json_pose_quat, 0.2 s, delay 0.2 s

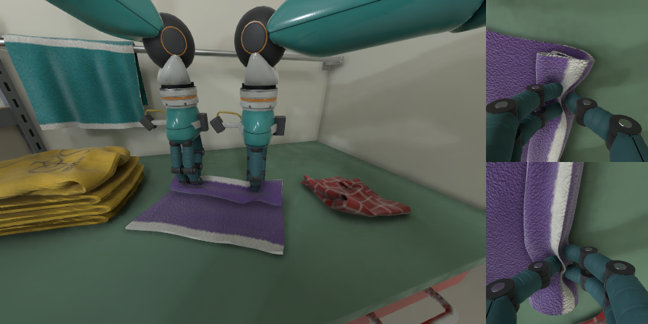R 497 -27 897, 9 -1 -100, 99 -10 9, 1, tips 0 -14 145, 12 4 148, -12 4 147. L 521 104 899, 9 -2 -100, 99 -12 9, 1, tips 0 6 146, 12 -12 147, -12 -11 147. Base. Head 0 24. Camera 201 0 1071, 91 0 -41, 0 -100 0
{"right": {"position": [0.497, -0.027, 0.897], "rotation": [0.033, 0.741, 0.671, 0.030], "gripper": 0.001, "thumb": [0.000, -0.014, 0.145], "index": [0.012, 0.004, 0.148], "middle": [-0.012, 0.004, 0.147]}, "left": {"position": [0.521, 0.104, 0.899], "rotation": [0.037, 0.749, 0.661, 0.027], "gripper": 0.001, "thumb": [0.000, 0.006, 0.146], "index": [0.012, -0.012, 0.147], "middle": [-0.012, -0.011, 0.147]}, "base": [0.000, 0.000, 0.000], "head": [-0.002, 0.418]}

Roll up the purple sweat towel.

{"right": {"position": [0.484, -0.026, 0.910], "rotation": [0.109, 0.734, 0.664, 0.096], "gripper": 0.000, "thumb": [0.000, -0.003, 0.141], "index": [0.012, -0.007, 0.142], "middle": [-0.012, -0.004, 0.143]}, "left": {"position": [0.509, 0.106, 0.912], "rotation": [0.114, 0.741, 0.655, 0.093], "gripper": 0.000, "thumb": [0.000, -0.006, 0.140], "index": [0.012, -0.003, 0.143], "middle": [-0.012, -0.001, 0.143]}}
